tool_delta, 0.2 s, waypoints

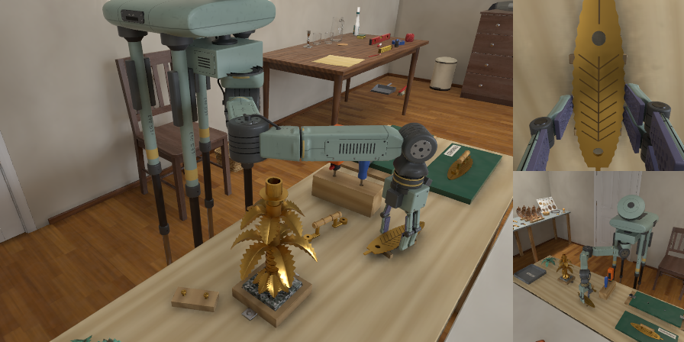R 337 571 715, 0 100 1, 54 0 -84, 54. Base. Camera 1367, 0 48 88, 100 1 0

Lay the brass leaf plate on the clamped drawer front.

R518495474500500510490
